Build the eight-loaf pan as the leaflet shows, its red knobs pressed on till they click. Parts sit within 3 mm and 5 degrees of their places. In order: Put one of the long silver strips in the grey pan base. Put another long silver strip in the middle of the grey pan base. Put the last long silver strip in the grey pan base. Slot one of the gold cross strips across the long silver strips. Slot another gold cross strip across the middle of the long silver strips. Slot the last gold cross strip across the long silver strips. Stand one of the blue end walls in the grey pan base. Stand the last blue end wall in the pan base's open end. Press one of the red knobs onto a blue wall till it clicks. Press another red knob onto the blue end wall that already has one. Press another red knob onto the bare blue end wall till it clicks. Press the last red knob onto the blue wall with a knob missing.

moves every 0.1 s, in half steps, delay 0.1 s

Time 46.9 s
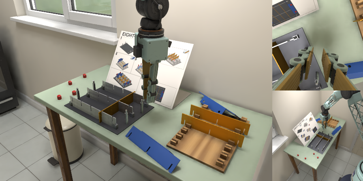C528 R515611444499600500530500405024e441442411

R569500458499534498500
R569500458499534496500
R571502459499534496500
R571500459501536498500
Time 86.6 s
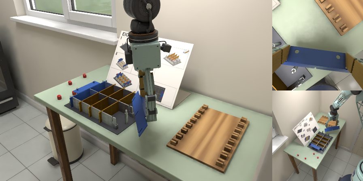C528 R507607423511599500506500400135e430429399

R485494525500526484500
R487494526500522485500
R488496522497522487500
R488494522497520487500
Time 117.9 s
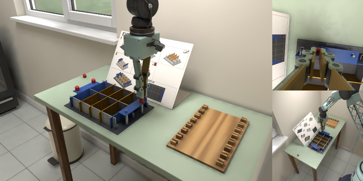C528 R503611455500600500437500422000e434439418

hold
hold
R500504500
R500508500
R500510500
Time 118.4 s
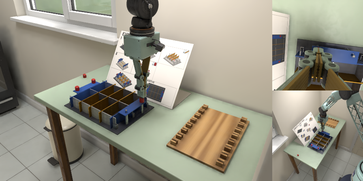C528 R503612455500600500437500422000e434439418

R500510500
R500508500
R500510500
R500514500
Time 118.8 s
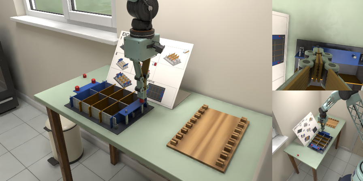C528 R504613455500600500437500422000e434440418

R500516500
R500520500
R498522499
R498524499
R500522500
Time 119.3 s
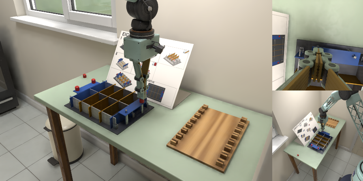C528 R503613455501600500437501422000e434440418

hold
hold
R500514500
R500504500
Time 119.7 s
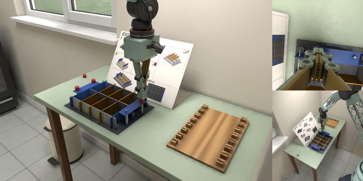C528 R503613455500600500437500422000e434440418

R500496500
R500488500500500500526
hold
R500496500
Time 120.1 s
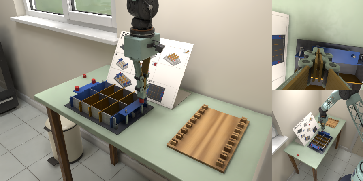C528 R503611455500600500437500422012e434439418

hold
hold
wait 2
R500508500
R500518500
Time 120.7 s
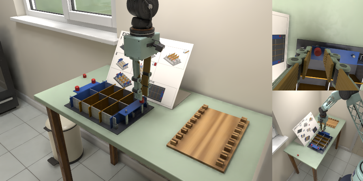C528 R503612455500600500437500422032e434439418

R500522500
R500518500
R500512500
hold
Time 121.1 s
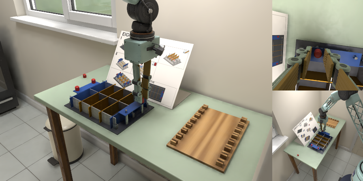C528 R504616455500600500437500422032e436442419

hold
R500498500500500500468
R500500500
hold
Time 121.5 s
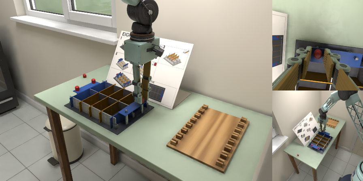C528 R504616455500600500437500422032e436442419

hold
R500500500
hold
hold
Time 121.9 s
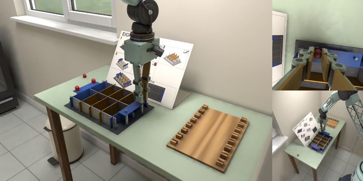C528 R503616455500600500437500422018e436442419

R500498500
R500496500
hold
hold
hold
R500500500
hold
hold
hold
R500500500500500500520
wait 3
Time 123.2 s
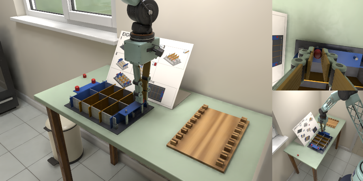C528 R503616455500600500437500422032e436442419

hold
hold
R498490501
R495468505
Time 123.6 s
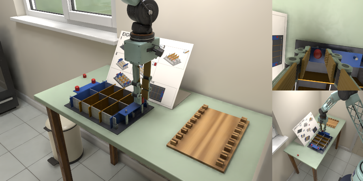C528 R503615455500600500437500422038e435441419

R485452517
R467454539
R449468559
R438486571
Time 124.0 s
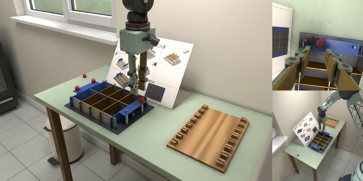C528 R496606463500600500437500422038e427435421

R435498576
R434504580
R432504579
R432504579
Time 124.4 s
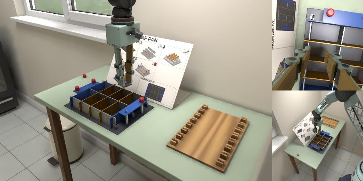C528 R482606480501600499437500422038e419434432

R434504580
R434504580
R432504577
R432502577
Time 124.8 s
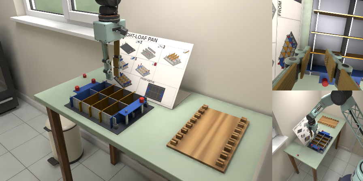C528 R467607497501600499437500422038e410435442

R434502580
R434504580
R432504579
R432502579
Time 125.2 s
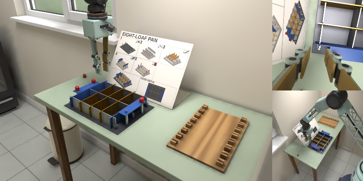C528 R452608515501600499437500422038e401437453

R432502579
R434504580
R434506578
R434508580
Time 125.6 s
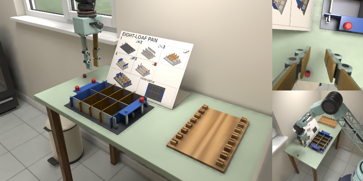C528 R437608532501600499437499422038e393440463

R435518574
R443536566
R455548552
R472546536
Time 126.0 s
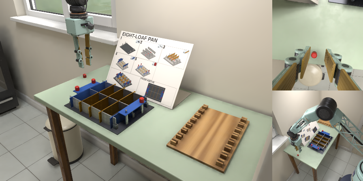C528 R424615547500600498437499422038e387447474

R485534519
R497516505
R500504500
hold
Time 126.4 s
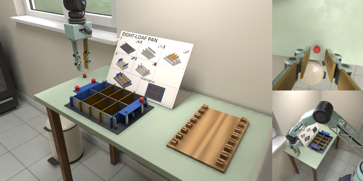C528 R422620549500600499437500422038e386450477

hold
R500516500
R502534501
R502542501
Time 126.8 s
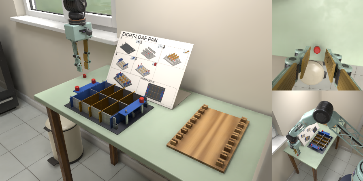C528 R422623550500600500437500422038e387452478

R500538500502500501500
R500532500
R502524501
R500510500
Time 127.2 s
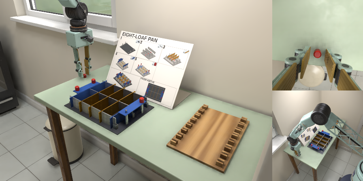C528 R423630550499600500437500422038e389456480

hold
hold
R500500500500500500462
hold
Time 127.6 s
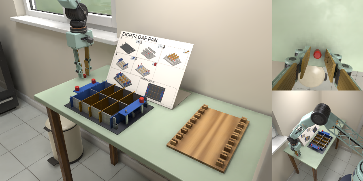C528 R423631550500600501437500422038e389456481

hold
hold
hold
hold
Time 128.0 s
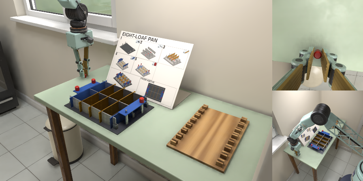C528 R423631550500600501437500422018e389456481

hold
hold
R500482500
R500460500
R500432500
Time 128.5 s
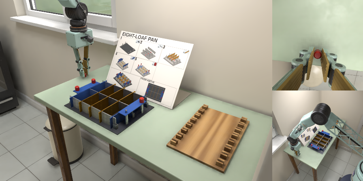C528 R423627550500600501437501422018e388453479

R503418497
R509424482
R520442464
R534468441
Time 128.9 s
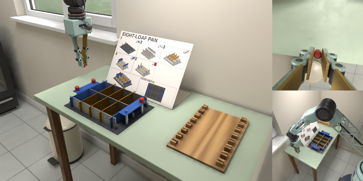C528 R425611546500600501437501422018e386443470

R546488421
R552498412
R552498410
R550498410
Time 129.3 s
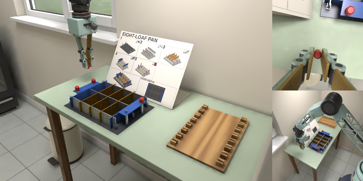C528 R435609527499600502437501422018e393437459

R550500412
R550498412
R550496412
R550498410
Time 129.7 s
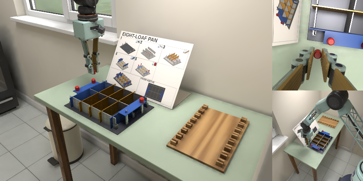C528 R446609508499600502437501422018e400432448

R550498410
R550498412
R550500412
R552500412
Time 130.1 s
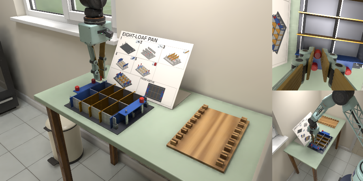C528 R457608488499600502437501422018e407429437

R552498410
R552496410
R550498410
R550498410
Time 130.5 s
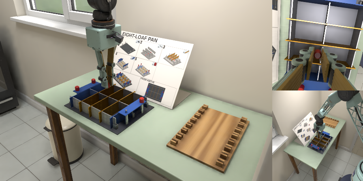C528 R469608468499600502437501422018e414428425

R552498412
R552498412
R550500412
R549504414
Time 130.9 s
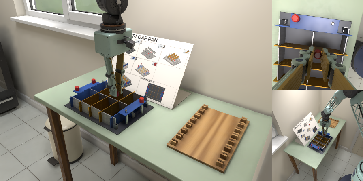C528 R480607448499600502437501422018e421427413

R545508423
R534516443
R521520466
R510516486
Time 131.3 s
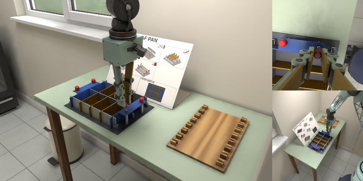C528 R487610435499600502437501422018e427429406

hold
hold
hold
R502504501
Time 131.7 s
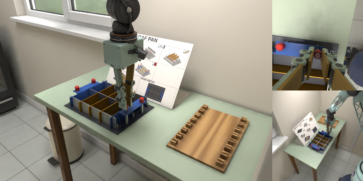C528 R488611435500600500437500422018e427429407

R504508501
R504512501
R500512500
R500512500501500498500
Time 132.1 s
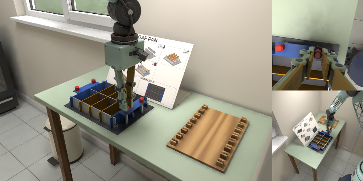C528 R488613435499600501437500422018e429431408

R500512500
R500516500
R500518500
R500510500
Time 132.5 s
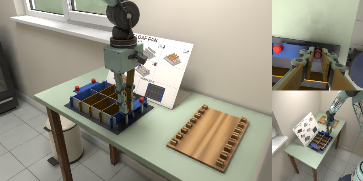C528 R488616435500600501437501422018e430432408

R500508500
R500510500
R500512500
R500510500
R500506500
hold
hold
R500500500
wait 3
R500500500500500500510
hold
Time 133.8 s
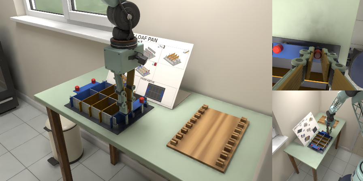C528 R488616435500600501437501422018e430432408

hold
hold
R500498500
R500490500
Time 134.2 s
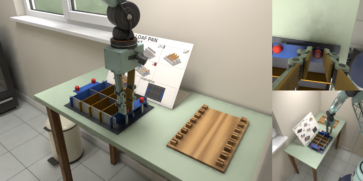C528 R488616435500600501437501422029e430432408

R500482500
R500478500
R500482500
R500490500
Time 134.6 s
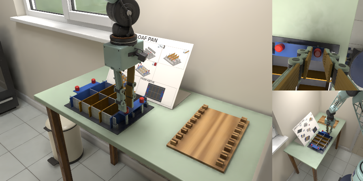C528 R488612435500600501437501422029e427429407

hold
hold
R500500500500500500471
hold
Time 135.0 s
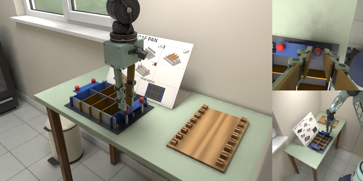C528 R488611435500600501437501422029e427429407

hold
hold
hold
hold
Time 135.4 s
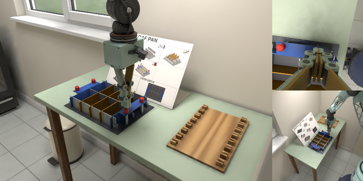C528 R488611435500600501437501422000e427429407

R500502500
R500508500
R499510502
R499510502
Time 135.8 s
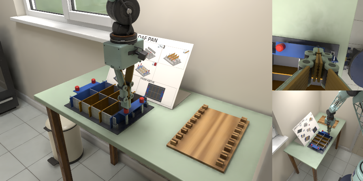C528 R488612435500600501437501422000e428430407

R500508500
R501508498
R500512500
R500516500
R500518500
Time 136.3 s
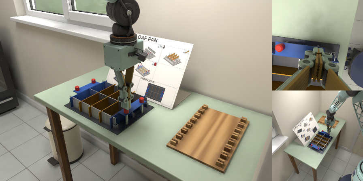C528 R488613435500600501437501422000e428430408

R500522500
R500524500
hold
hold
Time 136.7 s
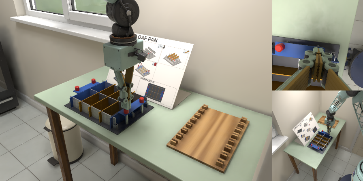C528 R488613435500600501437501422000e428430408

R501514498
R501506498
R501496498
R500490500498500499532
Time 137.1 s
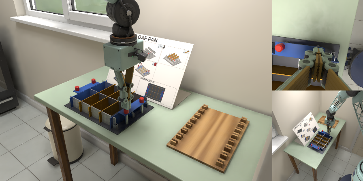C528 R488613435500600501437501422000e428430407

R500490500
R500496500500500500500
hold
hold
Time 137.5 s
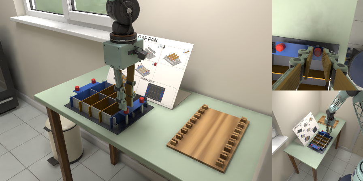C528 R488612435500600501437501422032e427429407

hold
hold
R500508500
R500518500
R502522501
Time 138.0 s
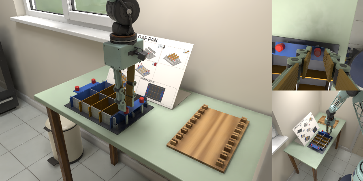C528 R488613435500600500437500422032e428430408

R500518500
R500510500
R500504500
hold
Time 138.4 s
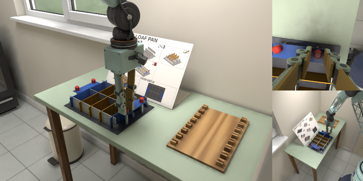C528 R488616435500600500437500422032e430432408

R500500500500500500468
hold
hold
hold
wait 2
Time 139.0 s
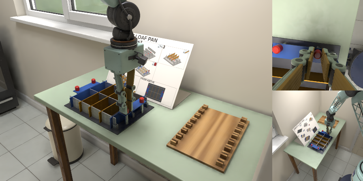C528 R488616435500600500437500422019e430432408

hold
R499498502
R499496502
hold
hold
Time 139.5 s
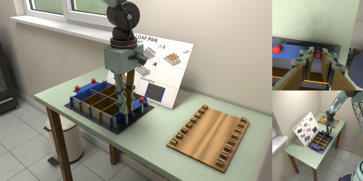C528 R488616435500600500437500422018e430432409

hold
R500500500
hold
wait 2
R500500500500500500519
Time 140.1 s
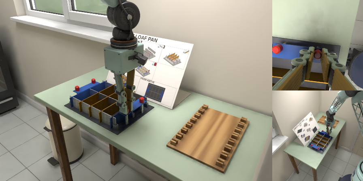C528 R488616435500600500437500422018e430432409

hold
hold
hold
hold
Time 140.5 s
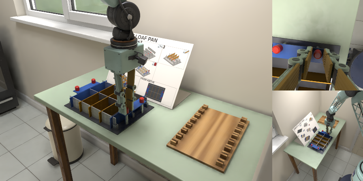C528 R488616435500600500437500422038e430432409

hold
R500490500
R500466500
R497440497500500500540
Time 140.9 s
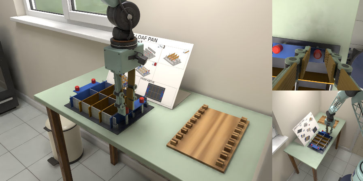C528 R488614435500600500437500422038e428430408

R492420492500500500540
R489410487500500500540
R483412479499500502540
R481424477499500502540
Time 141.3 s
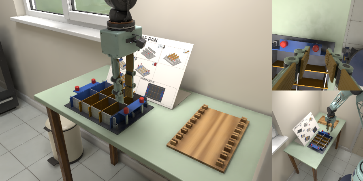C528 R486596433501600501437501422053e415419401

R486444482499500502529
R490466489
R497488495
hold
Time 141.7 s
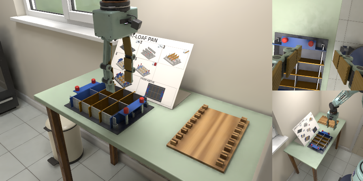C528 R483585429501600501437501422089e409414397

hold
hold
hold
hold
